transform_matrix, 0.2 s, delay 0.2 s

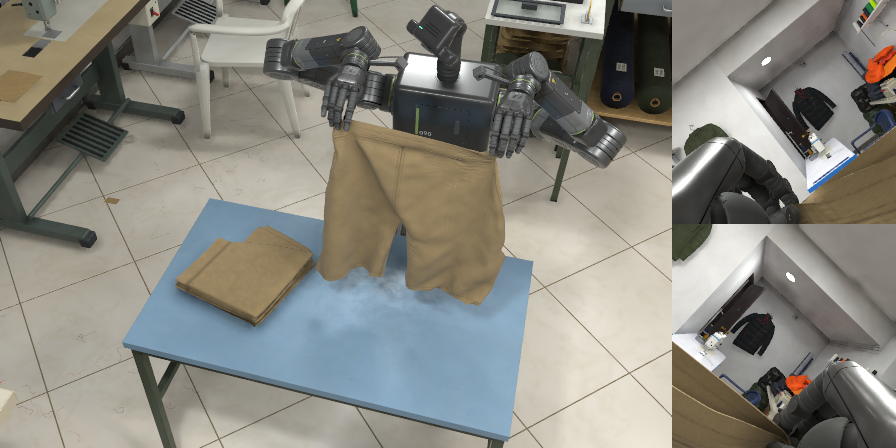R 572 -162 575, 68 -4 -74, 74 6 67, 0, tips 16 39 124, 22 52 126, 3 47 125, -12 47 122, -28 87 110. L 576 174 573, 67 -6 -74, -74 7 -67, 0, tips 18 -49 121, 21 -62 126, 4 -53 124, -12 -51 122, -28 -53 109. Base. Camera 1862 186 1565, -69 -20 -70, -27 96 -1
right matrix: -0.015 0.736 0.677 0.572 0.998 0.056 -0.039 -0.162 -0.067 0.675 -0.735 0.575; gripper: 0.000; thumb: 0.016 0.039 0.124; index: 0.022 0.052 0.126; middle: 0.003 0.047 0.125; ring: -0.012 0.047 0.122; little: -0.028 0.087 0.110
left matrix: -0.093 -0.738 0.668 0.576 -0.996 0.073 -0.057 0.174 -0.007 -0.670 -0.742 0.573; gripper: 0.000; thumb: 0.018 -0.049 0.121; index: 0.021 -0.062 0.126; middle: 0.004 -0.053 0.124; ring: -0.012 -0.051 0.122; little: -0.028 -0.053 0.109
base: 0.000 0.000 0.000

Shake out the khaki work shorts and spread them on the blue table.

right matrix: -0.016 0.740 0.673 0.577 0.998 0.056 -0.038 -0.164 -0.066 0.671 -0.739 0.572; thumb: 0.022 0.081 0.097; index: 0.018 0.024 0.111; middle: 0.006 0.034 0.117; ring: -0.012 0.048 0.122; little: -0.028 0.088 0.109
left matrix: -0.090 -0.743 0.663 0.582 -0.996 0.073 -0.054 0.175 -0.009 -0.665 -0.746 0.572; thumb: 0.021 -0.080 0.100; index: 0.020 -0.033 0.113; middle: 0.005 -0.044 0.119
